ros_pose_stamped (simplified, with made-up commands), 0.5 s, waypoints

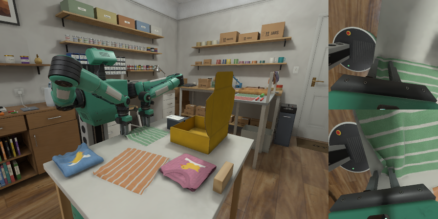R 335 -35 13, 1 -1 -100, 100 1 1, 28. L 328 168 14, -3 7 -100, 100 0 -3, 28. Base. Camera 1094 -590 401, -60 76 -25, 78 62 0
right_pose: {position: {x: 0.3346, y: -0.0351, z: 0.0135}, orientation: {x: 0.705, y: 0.709, z: 0.001, w: 0.007}}
right_gripper: {position: 0.0285}
left_pose: {position: {x: 0.3285, y: 0.1680, z: 0.0143}, orientation: {x: -0.707, y: -0.707, z: -0.014, w: 0.034}}
left_gripper: {position: 0.0281}
base: {forward: 0.0000, left: 0.0000, turn_left: 0.000}

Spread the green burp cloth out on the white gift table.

right_pose: {position: {x: 0.3316, y: -0.0353, z: 0.0167}, orientation: {x: 0.705, y: 0.709, z: 0.000, w: 0.007}}
left_pose: {position: {x: 0.3263, y: 0.1679, z: 0.0184}, orientation: {x: -0.707, y: -0.706, z: -0.014, w: 0.034}}
base: {forward: -0.0001, left: 0.0001, turn_left: 0.000}
